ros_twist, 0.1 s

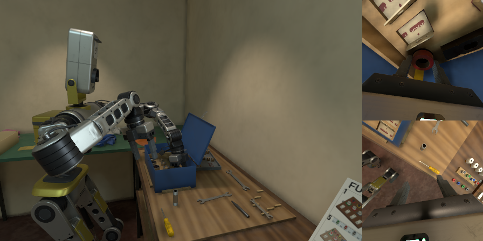R 364 -240 255, 26 0 -97, 83 -50 23, 70. L 521 -8 52, 21 -13 -97, 51 86 0, 52. Base. Camera 445 -959 549, 6 97 -22, 100 -6 2

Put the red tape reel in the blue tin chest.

right_twist: {linear: {x: 0.000, y: 0.000, z: 0.000}, angular: {x: 0.00, y: 0.00, z: 0.00}}
right_gripper: {position: 0.070}
left_twist: {linear: {x: 0.001, y: 0.000, z: -0.038}, angular: {x: 0.00, y: 0.00, z: 0.00}}
left_gripper: {position: 0.043}
cmd_vel: {linear: {x: 0.000, y: 0.000}, angular: {z: 0.00}}
